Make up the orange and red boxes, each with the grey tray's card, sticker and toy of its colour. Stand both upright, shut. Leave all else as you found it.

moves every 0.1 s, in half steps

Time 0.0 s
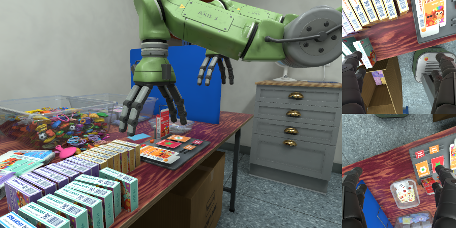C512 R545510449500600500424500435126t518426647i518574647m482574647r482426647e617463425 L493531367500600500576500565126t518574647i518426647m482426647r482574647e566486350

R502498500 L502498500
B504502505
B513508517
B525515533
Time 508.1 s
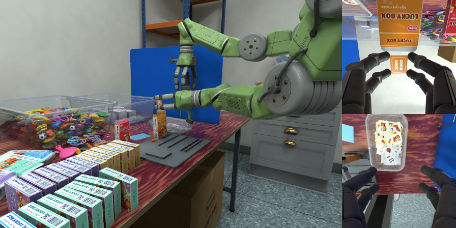C512 R519518489500600499552501585078t518453647i518547647m482547647r482453646e579479446 L492530450416514553447500415031t518523647i518476646m482477646r482523646e561508343

hold
hold
L500498498
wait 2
Lt500501500i500499500m500500499r500500499
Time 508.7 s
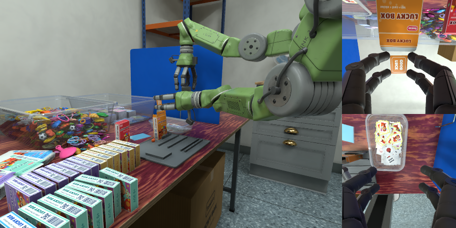C512 R519518489500600499552501585078t518453647i518547647m482547647r482453646e579479446 L492530450416512553447500415031t518523647i518476646m482477646r482523646e561509342

Lt500503500i500498500m500497500r500503500
Lt500505500i500496500m500495500r500505500
hold
hold
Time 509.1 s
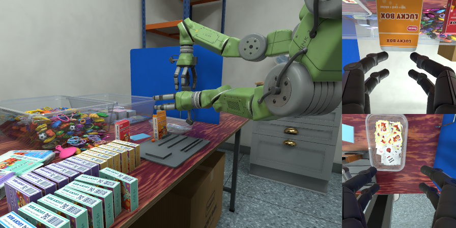C512 R519518489500600499552501585078t518453647i518547647m482547647r482453646e579479446 L492530450416512553447500415039t518527647i518472646m482473646r482527646e561509342

hold
hold
L502496498
L504488496500500498500
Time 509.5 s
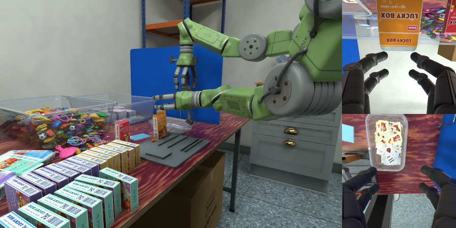C512 R519518489500600499552501585078t518453647i518547647m482547647r482453646e579479446 L492530450416513553447500415040t518528647i518472646m482472646r482528646e561509342

L504480496498500496500
L506474496496500494500
L506474496496500494500
L504484498
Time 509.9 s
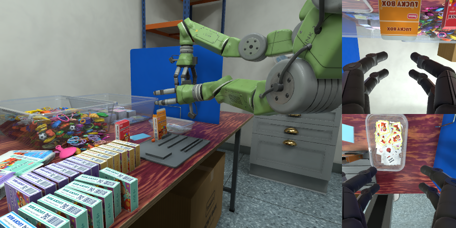C512 R519518489500600499552501585078t518453647i518547647m482547647r482453646e579479446 L493525449417517553447500416040t518528647i518472646m482472646r482528646e561507341

hold
L502498498
hold
L500498496498500500500t500497500i500502500m500502500r500498500
L500496492490502498500t500495500i500505500m500504500r500496500
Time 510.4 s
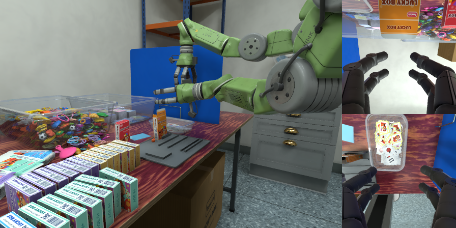C512 R519518489500600499552501585078t518453647i518547647m482547647r482453646e579479446 L493525449417518553446499416038t518526647i518473646m482473646r482527646e561507341

L498494486478508493500t500495500r500496500
L495492474460514489500t500496500i500505500m500504500r500496500
L493488466444518485500t500499500i500501500m500501500r500499500
L493486462436522482500t500491497i500512496m500513496r500487496
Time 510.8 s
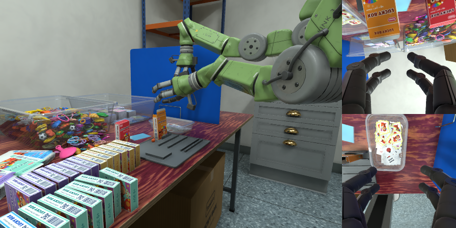C512 R519518489500600499552501585078t518453647i518547647m482547647r482453646e579479446 L492524443425542551437479425028t518522647i518477646m482477646r482523646e562502338

L493488462432526480500t500499500i500502500m500501500r500499500
L491494466432532480500t500494498i500508498m500507498r500493498
L491500470437536478500t500504501i500496502m500496502r500504502
L487512476445544475500t500503501
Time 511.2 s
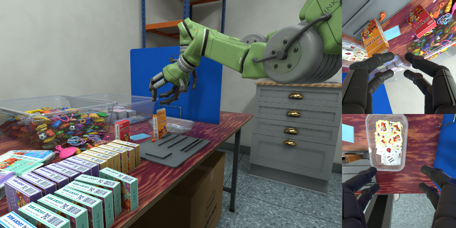C512 R519518489500600499552501585078t518453647i518547647m482547647r482453646e579479446 L490524436445573540418461458020t518518645i518482645m482482645r482518645e560494342

L484520482453552473500
L480526486459558471500
L480528488461560469500
L480530488461558467500
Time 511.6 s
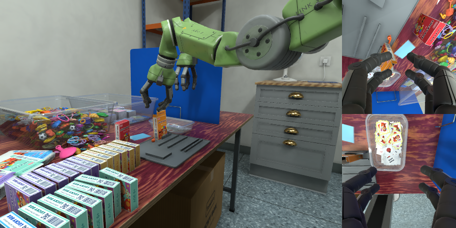C512 R519518489499600500552501585078t518453647i518547647m482547647r482453646e579479446 L487531433478593530403475507026t518521647i518479646m482479646r482521646e550488353

L482532490461556469500
L484536492467552475500
L488544496470542481500
L494552500478528489500
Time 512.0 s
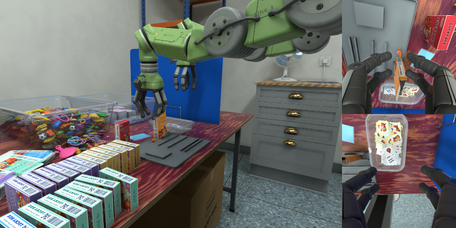C512 R519518489500600500552501585078t518453647i518547647m482547647r482453646e579479446 L484540431502599510410498543026t518521647i518479646m482479646r482521646e536481366

L498560504486518498500
L498564506490512502500
L498560508494510504500
L500546506496506506500
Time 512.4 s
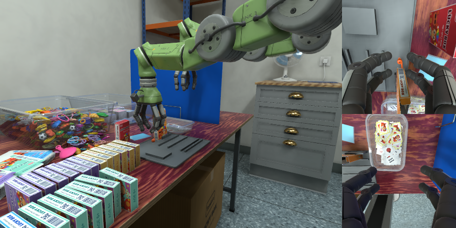C512 R519518489499600500552501585078t518453647i518547647m482547647r482453646e579479446 L483553433503600503414501551026t518521647i518479646m482479646r482521646e532483372

L502530504498504504500
L502512502
L500502498500500502500
hold
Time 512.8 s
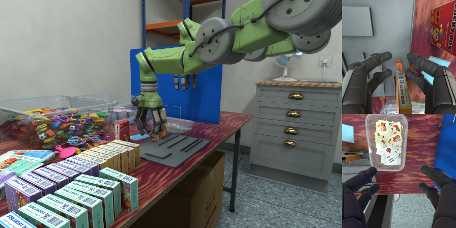C512 R519518489500600499552501585078t518453647i518547647m482547647r482453646e579479446 L483556433501600501415500552026t518521647i518479646m482479646r482521646e532484373

hold
L502506500500494500500t500497500i500502500m500502500r500498500
L502514500498490502500t500496499i500506499m500505499r500494499
L504522498496486502500t500485495i500521492m500521492r500479492
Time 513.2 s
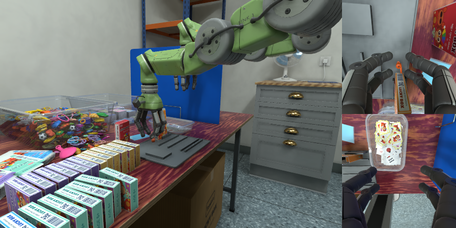C512 R519518489500600499552501585078t518453647i518547647m482547647r482453646e579479446 L483558433500600500412500548019t518518646i518483646m482482646r482517646e532485374

L504526498496484502500t500498499i500503499m500503499r500497499
L502522498498488502500t500489496i500515494m500515494r500485494
L502516498498494502500t500507503i500490504m500491504r500510504
L502510498
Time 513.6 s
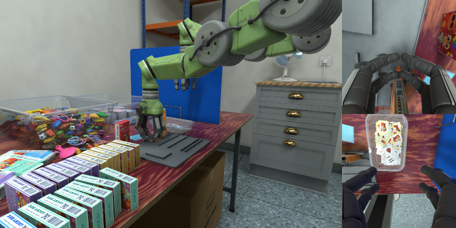C512 R519518489500600499552501585078t518453647i518547647m482547647r482453646e579479446 L484562433499600498409500541006t518512645i518491644m482492643r482508643e532485375

L502508498m500489504
Lm500489505r500507503
Lm500488505r500502501
L502508496498500500500m500486506
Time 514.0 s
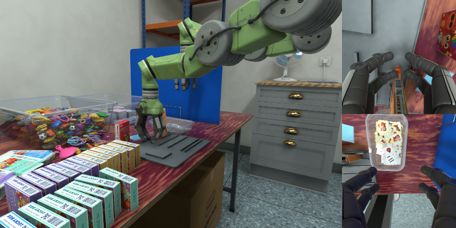C512 R519518489499600500552501585078t518453647i518547647m482547647r482453646e579479446 L483562434499600499409500541019t518518647i518483646m482490643r482518647e532485375

Lm500484506
Lt500502500i500498500m500481506r500502500
L506506494m500480506
L506502494m500480506
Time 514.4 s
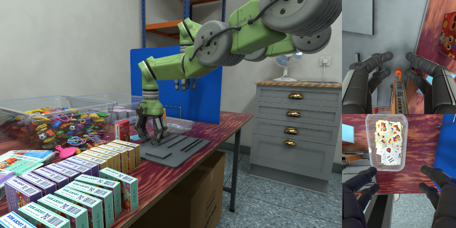C512 R519519489500600499552501585078t518453647i518547647m482547647r482453646e579479446 L484563433499600498409500541022t518519647i518481646m482474648r482519647e532485375

L500488500m500499500
L500484498m500507498
L502488498m500510497
hold
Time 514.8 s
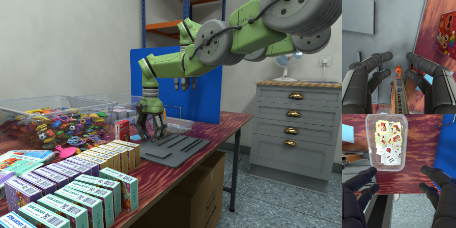C512 R519518489499600499552501585078t518453647i518547647m482547647r482453646e579479446 L484561433499600498409500541023t518520647i518481646m482478647r482520647e532485375

L502496498
Lm500502500
hold
hold
L502500500500504500500
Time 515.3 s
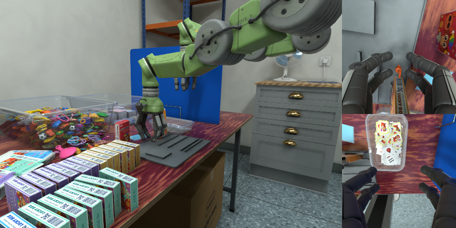C512 R519518489500600499552501585078t518453647i518547647m482547647r482453646e579479446 L484560433499600498409500542023t518520647i518481646m482481647r482520647e532485375

L504502502500508500500
L502504502500510500500
L500506502500508500500
L500506500500506500500
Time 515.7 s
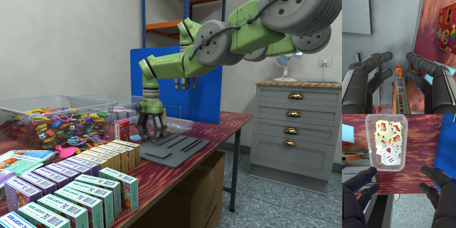C512 R519518489500600499552501585078t518453647i518547647m482547647r482453646e579479446 L484562434499600498412500547023t518520647i518481646m482481647r482520647e532485376

L502506498
L500506498
L500506498
hold
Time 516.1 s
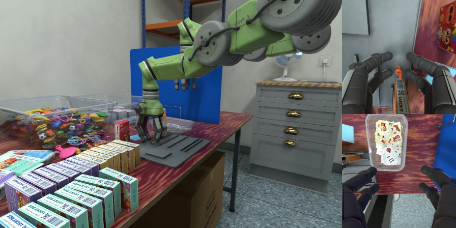C512 R519518489500600499552501585078t518453647i518547647m482547647r482453646e579479446 L484563434499600498412500548023t518520647i518481646m482481647r482519647e531485376

L502502496
hold
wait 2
Lt500495500i500504500m500505500r500495500
hold
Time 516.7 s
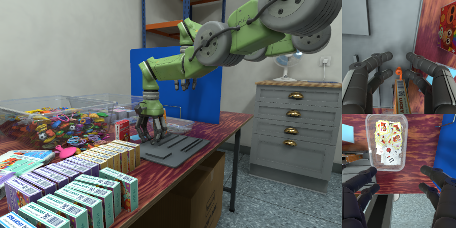C512 R519518489500600499552501585078t518453647i518547647m482547647r482453646e579479446 L484563434499600498412500548022t518519647i518481646m482481647r482518647e532485376

Lt500495500i500504500m500505500r500495500
Lt500495500i500504500m500505500r500495500
Lt500495500i500504500m500505500r500495500
Li500504500r500496500
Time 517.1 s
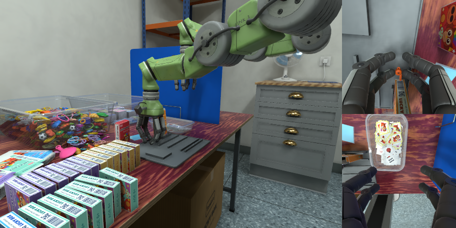C512 R519518489500600499552501585078t518453647i518547647m482547647r482453646e579479446 L484563434499600498412500548010t518512647i518486646m482486647r482513647e532485376

Lt500499499i500502499m500504498r500497498
Lt500499499i500501499m500505498r500496498
Lt500500499i500501499
hold
L502500498
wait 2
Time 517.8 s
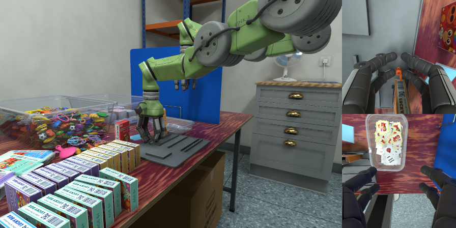C512 R519518489500600499552501585078t518453647i518547647m482547647r482453646e579479446 L484563434499600498412500548005t518510645i518489645m482487647r482513647e532486376

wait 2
L500498498
L500496496
L498492494
L498488494
L496484492
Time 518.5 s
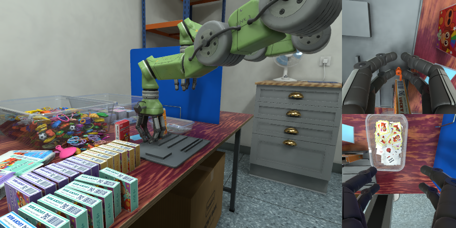C512 R519518489500600499552501585078t518453647i518547647m482547647r482453646e579479446 L483562433499600498412500548005t518510645i518489645m482487647r482513647e532485375

L496482492
L498484492
L498488494
hold
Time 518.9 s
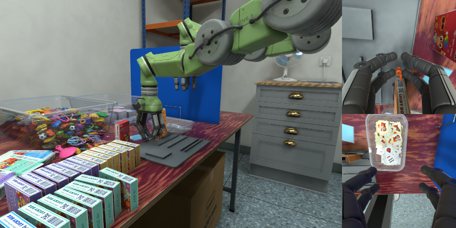C512 R519518489500600499552501585078t518453647i518547647m482547647r482453646e579479446 L483559432499600498412500548005t518510645i518489645m482487647r482513647e532485374

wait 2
Lt500501500i500499500m500502499r500498499
Lt500503501i500498501
hold
Lt500503501i500498501
Lt500503501i500498501
Lt500503501i500498501m500502500r500498500
Lt500503501i500498501
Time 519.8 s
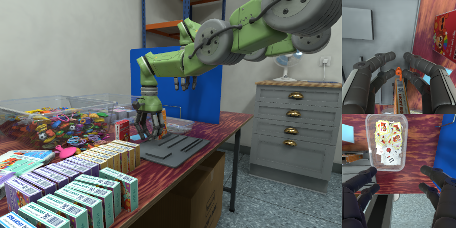C512 R519518489500600499552501585078t518453647i518547647m482547647r482453646e579479446 L483559432499600498412500548014t518515647i518486647m482486647r482513647e532485374

hold
hold
Li500499500m500501500r500500499
Lt500502500
Li500499500
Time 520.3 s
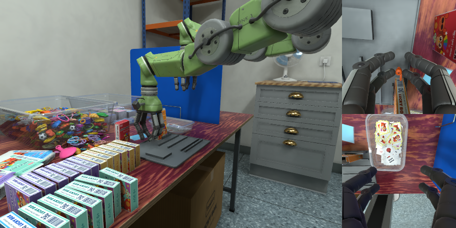C512 R519518489500600499552501585078t518453647i518547647m482547647r482453646e579479446 L483559432499600498412500548017t518518648i518484647m482486648r482514647e532485374

Li500499500m500501499r500499500
Lt500502500i500498500
Lt500502500
Lt500502500
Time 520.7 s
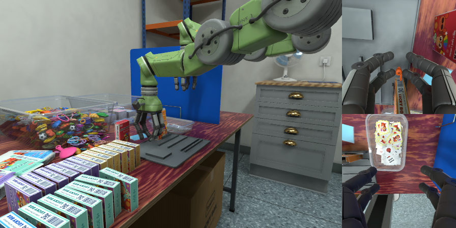C512 R519518489500600499552501585078t518453647i518547647m482547647r482453646e579479446 L483559432499600498412500548021t518520648i518483647m482486647r482514647e532485374

Lt500503501i500498501
hold
Lt500502500i500498500
hold
Lt500501500
Lt500507500i500496500
Li500496501
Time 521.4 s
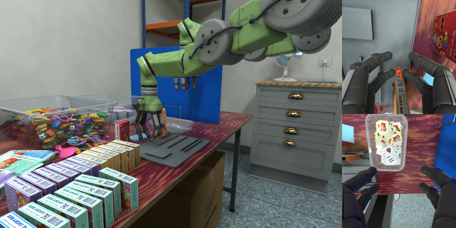C512 R519518489500600499552501585078t518453647i518547647m482547647r482453646e579479446 L483559432499600498412500548031t518526648i518479648m482486647r482514647e532485374

Lt500506500i500495501
Lt500507500i500495500
L502496498t500507500
Lt500507500i500496500
